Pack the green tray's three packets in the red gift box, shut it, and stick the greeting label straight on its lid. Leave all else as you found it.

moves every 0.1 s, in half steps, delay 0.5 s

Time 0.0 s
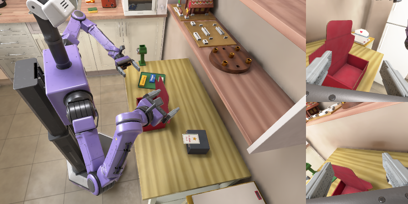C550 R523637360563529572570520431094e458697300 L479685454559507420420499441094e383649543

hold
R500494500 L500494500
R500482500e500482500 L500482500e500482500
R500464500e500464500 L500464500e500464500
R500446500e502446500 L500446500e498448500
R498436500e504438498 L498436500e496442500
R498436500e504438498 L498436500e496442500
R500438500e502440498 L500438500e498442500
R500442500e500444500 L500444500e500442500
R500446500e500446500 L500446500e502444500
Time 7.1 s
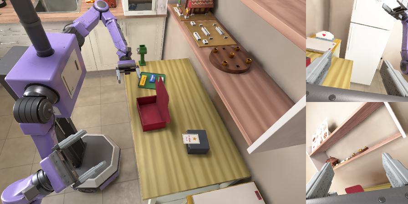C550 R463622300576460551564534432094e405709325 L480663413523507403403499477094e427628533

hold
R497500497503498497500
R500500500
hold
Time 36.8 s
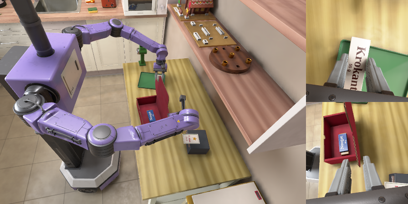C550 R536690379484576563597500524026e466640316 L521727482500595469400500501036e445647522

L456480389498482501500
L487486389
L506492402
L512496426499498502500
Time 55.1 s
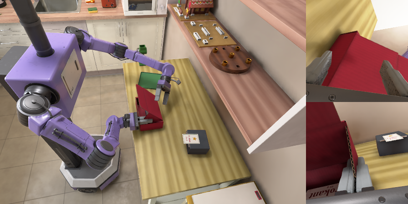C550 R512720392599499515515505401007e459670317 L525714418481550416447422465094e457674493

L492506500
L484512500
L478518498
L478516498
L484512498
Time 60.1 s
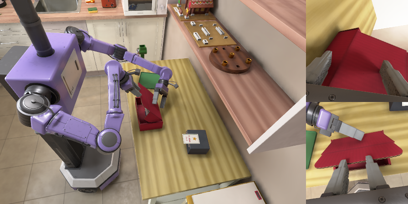C550 R491687413557581511519500402035e465665326 L521717416481550415449421466094e455676494

R486546496504500476500
R490548497504500478500e480532488
R494550498504500478500
R501552498504500478500
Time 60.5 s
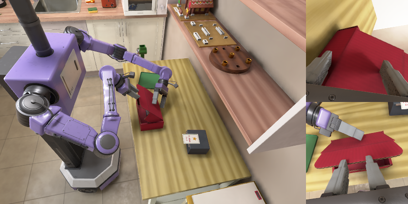C550 R488690413566574513519500402035e463668324 L521718416481550415448422465094e455676494

R504552499505500474500 L495502497499500502500
R508552500506500471500 L495502497501500498500
R510554501507500467500 L493504496502500492500
R512554501506500464500 L493504496503500490500
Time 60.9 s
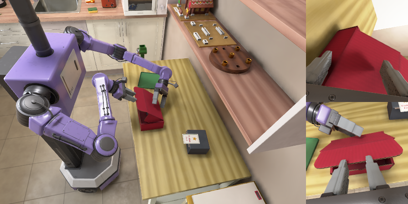C550 R485697412576563515519500402035e461671322 L521718417482550415447423465094e455676494

R518554503506500464500 L492504498503500488500
R524552502505500466500 L490504497503500488500
R530548504504498476500 L490506497502500484500
R534546505e489518503 L492506498502500484500e482514514
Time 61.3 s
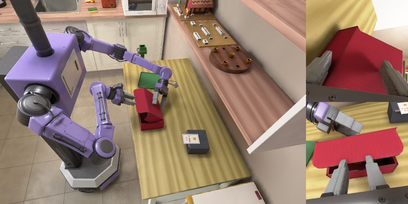C550 R485705412585550516519500402035e458676321 L521718416483551416446424465094e454677495

R535538507 L492506498502500484500
R533530507 L492506498504502486500
R524518504 L494504498503502490500
hold
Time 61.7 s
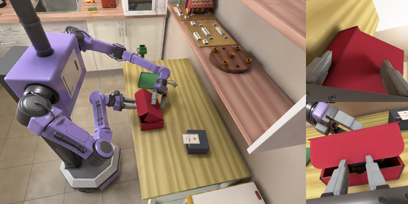C550 R488713412592534517518500402035e455680322 L520718416487553416441428463094e452678498

hold
hold
R502498499501502498500 L501502498502500494500
L504504499503502490500
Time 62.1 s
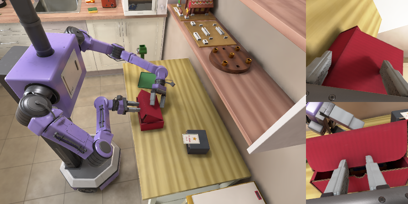C550 R493719413593531518519500402035e454682323 L519719416492556417434435462094e450679500

R502498499501502496500 L504504501504502485500
R500502500502500494500 L500506500505502483500
R500502500503500490500 L496508499505500481500
R500502500503500488500 L494510498504500476500
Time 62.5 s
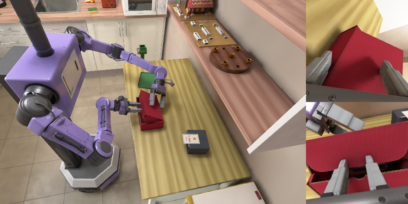C550 R494719413593531518519500402035e454682323 L519719416492556417434435462094e449679500

R500500500504500486500 L492512498505502472500
R498498499501500488500 L490514499506502471500
R492496498501500490500 L490516497509502467500
R486492496 L490518499510500463500
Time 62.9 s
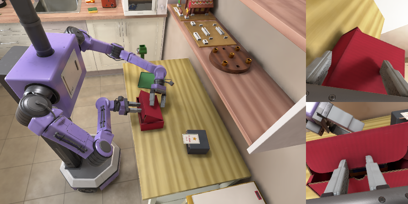C550 R493720413595527518519500402035e454682323 L520719416498558418428443461094e448679502

R484492498 L490520497511500458500
R486494498 L490522497512500456500
L494516498511502453500
L494514500510502455500
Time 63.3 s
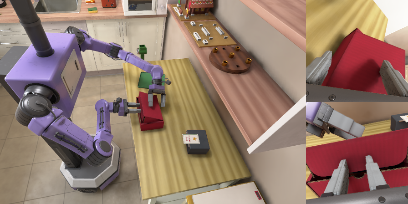C550 R493720413596522518519500402035e453683324 L519719416506559420421454461094e445681505

R498498499 L496512501509502461500
L498510499506500469500
L498510499504500476500e480512505
L498506499502500484500
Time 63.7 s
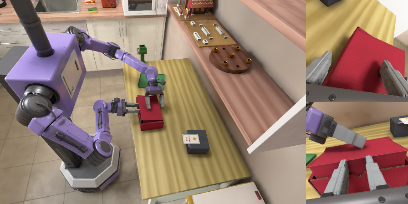C550 R490719413596520518519500402035e453684324 L518722416520561423412476458094e440682509

L498506499503500490500
hold
hold
hold
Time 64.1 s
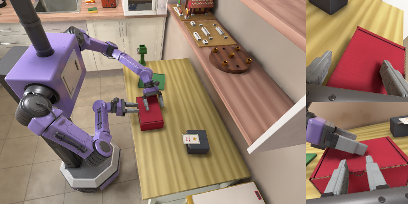C550 R490719413596520518519500402035e453684324 L517723415531558425409495458094e436683511

hold
hold
R495494495496502501500 L501506502
R489484487487504503500 L501504502
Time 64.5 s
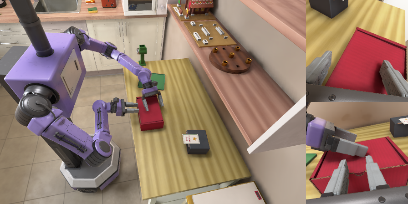C550 R490719413596520518519500402035e453684324 L517723415533557425409498459094e435684511

R480468476474508503500 L501502502
R474454466465510507500 L502498501
R474444460459510507500 L502492501
R480442457456510511500 L502486501
R491442456453508512500e510482492 L502478501
R499444458455506515500 L499476502
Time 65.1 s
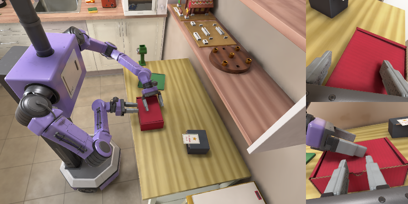C550 R488717411596522515517494402035e453684323 L517723415533557425409498459094e435684511

R513448460454504517500 L500476506501502498500
R525450461455500519500 L498478514502504499500
R540458461457498521500 L496482524504506501500
R552462462459494522500 L494486531506508502500
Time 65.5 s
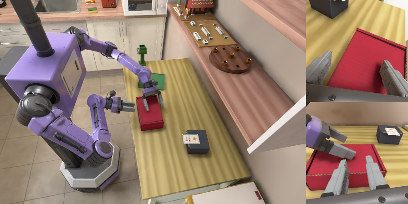C550 R485707403595531503513468406035e455681322 L517721415533558426409499458094e436683511

R564470461461490523500e502466463 L492488537508508502500
R576478463461486523500e493476459 L490490539510508503478
R589488462463482523500e485484457 L487490540512508503500
R599498463465478524507e484488458 L485490540511506505466
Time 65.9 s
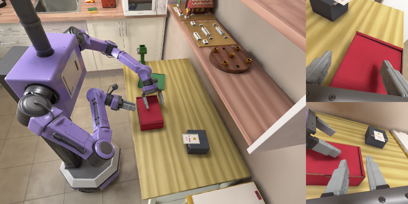C550 R488699398592539495516450415035e458675319 L517718417532559426408500460094e436681513

R606508462467474522500e482492460 L485488540513504506500
R610520459468472520500e482494466 L484488537511502505475
R613532456469470516500e482496468 L484488535512500503500
R614542454469468514500e484498475 L485488531510500503481
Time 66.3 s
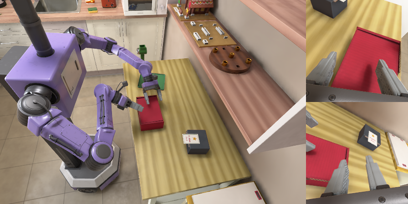C550 R500695392587549490529435430035e457670313 L515716424528563427407500464072e435677517

R611554451468466510500e483502477 L488488528
R608564446469464506500e484506481 L491488525503500503500
R601576442468464502500e484508483 L494488521
R591582438469466498500e485512488 L495490517502498501500
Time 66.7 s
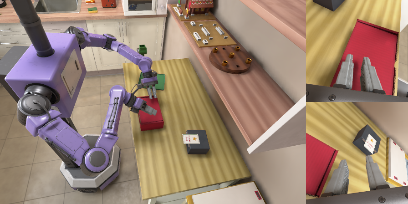C550 R520698384581559493549427452042e455669308 L512714431525569432406500465005e434673521

R577584438468468496500e486514492 L496490514e497482512
R564582441471472494500 L497494512e499480510
R544568452477478494500 L498494508
R530550467485484494500 L498498506
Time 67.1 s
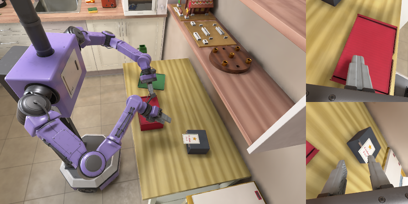C550 R536707377579561497558423473042e453669305 L511712434525570433406500465000e432670524

R513528483
R504514493496496499500 L499500502
hold
R500502500
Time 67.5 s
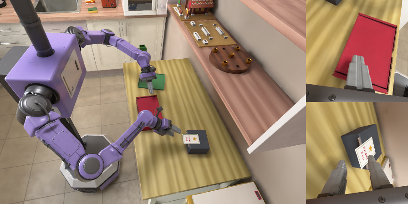C550 R548721366581558500558419497042e451671304 L510710436525571434406501465000e431668525

hold
hold
R510496501
R520492501501500498500
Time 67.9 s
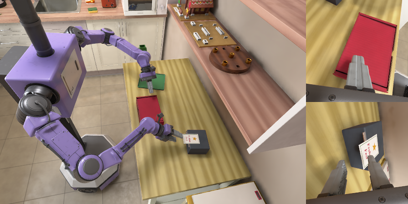C550 R549724365582558501558418501042e450672303 L510710437525571434406500465000e431667526

R539492500
R551494501
R552496500
R541496501
R525498500
hold
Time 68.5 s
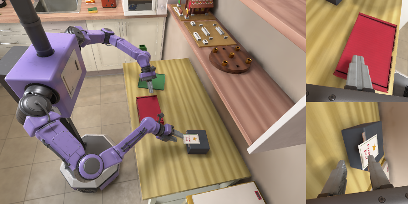C550 R552723365582557501557418501042e451672305 L510710437525571434406501465000e431667526

hold
hold
R500500500498500499460
R500500500498500499460
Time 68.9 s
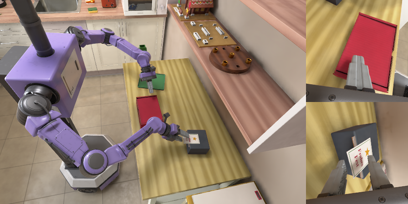C550 R559723365582557501557418501042e454671309 L510710437525571434406500465000e431667526

R500500500500500500460
R500500500500500500488
hold
hold
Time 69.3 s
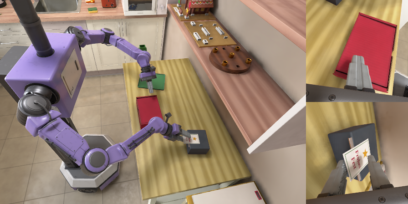C550 R560722365582557501557418501042e455671309 L510710437525571434406500465000e431667526

hold
hold
R500488500
R498474499
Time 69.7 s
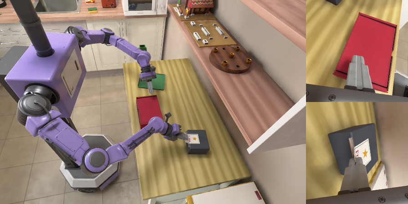C550 R560722365582557501557418501000e455671309 L510710437525571434406500465000e431667526

R492448500e497484481
R477430500e493476471
R457410507e488468460
R437410518500498500500e488464460
R422434543500494500500e491474471
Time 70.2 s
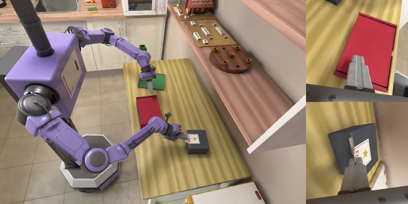C550 R560721365582557501557418501000e455670309 L510710437525571434406500465000e431667526

R411464567500492500500e495492488
R406492587500492500500
R406504597500492500500
R405510599500492500500
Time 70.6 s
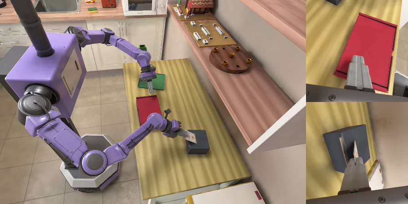C550 R556710366582557501557418501000e454666304 L510710437525571434406500465000e431667526

R405512599500490500500
R405512599500490500500e518518540
R406512597500490500500e519520546
R407512597499490502500e521522553
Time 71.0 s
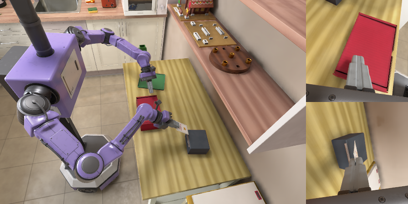C550 R542704376582557504557418503000e453665303 L510710437525571434406500465000e431667526

R408512595499490502500e522518558
R413510591500492500500e523516562
R420508582500492500500e519512559
R437506564
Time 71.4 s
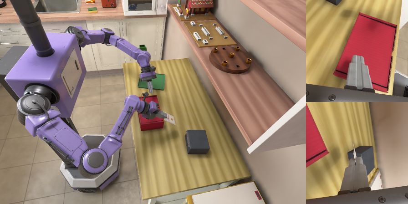C550 R524706394582557509556418507000e456667309 L510710437525571434406500465000e431667526

R457504544
R477502523500498500500
hold
hold
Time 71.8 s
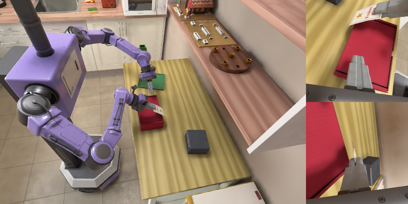C550 R510708410581557513556418510000e460670319 L510710437525571434406500465000e431667526

R500500500
hold
hold
R500510500 L502502492
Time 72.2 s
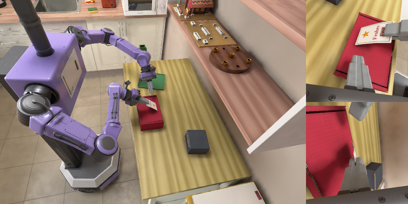C550 R504708415581557515556418511000e461671323 L510710437525571434406500465000e431667526

R499520502 L505506483
R496534501 L507512465
R494542500 L511518453
R490544499 L511518453499502502500
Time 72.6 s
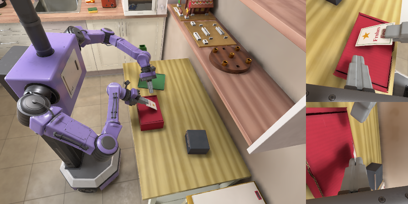C550 R504708415581557515556418511000e461671323 L510710437525571434406500465000e431667526

R486540498e487524501 L509514459
R484536498 L509516453
R484534498 L510522439
R488530499 L512528431
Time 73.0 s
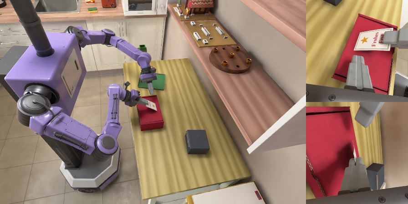C550 R503714416581557515556418511000e461672324 L512713431525571434406500465000e434669523

R492526498 L511532435
R496516499 L508532455
L505534474
L501530490
